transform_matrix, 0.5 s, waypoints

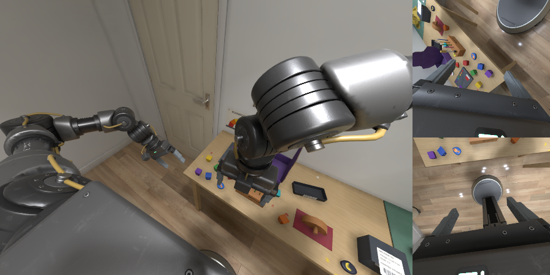R 315 34 461, 0 0 -100, 0 -100 0, 110. L 390 357 276, 10 -59 -80, -24 77 -60, 110. Base. Camera 122 39 828, 63 33 -70, 47 -88 0
right matrix: 1.000 -0.001 0.000 0.315 -0.001 -1.000 -0.001 0.034 0.000 0.001 -1.000 0.461; gripper: 0.110
left matrix: -0.966 -0.240 0.100 0.390 -0.251 0.766 -0.592 0.357 0.066 -0.597 -0.799 0.276; gripper: 0.110
base: 0.000 0.000 0.000

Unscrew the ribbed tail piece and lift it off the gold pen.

right matrix: 1.000 0.000 0.002 0.315 0.000 -1.000 0.001 0.034 0.002 -0.001 -1.000 0.461
left matrix: -0.842 0.539 0.012 0.407 0.406 0.649 -0.643 0.275 -0.355 -0.537 -0.766 0.274
